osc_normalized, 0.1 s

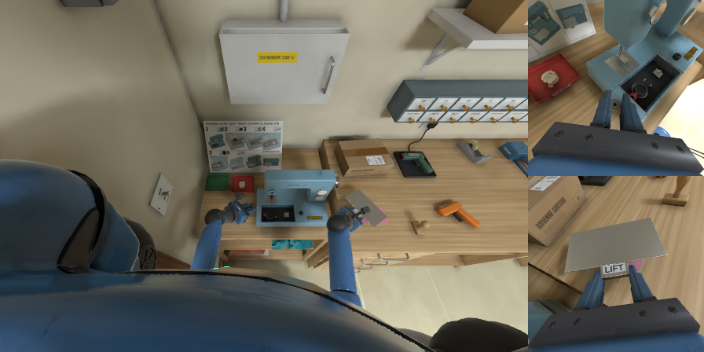R 505 -302 923, 56 -52 -65, -68 -73 0, 44. L 427 164 907, 61 -43 -67, -58 -82 0, 19. Base. Head 15 57. Camera 97 17 1744, 52 14 -84, 25 -97 0

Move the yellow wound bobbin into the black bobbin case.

[0.000, 0.000, 0.000, 0.000, 0.000, 0.000, 0.28, 0.009, -0.090, -0.001, 0.008, 0.003, -0.116, 1.00, 0.000, 0.000, 0.000, 0.000, 0.000]
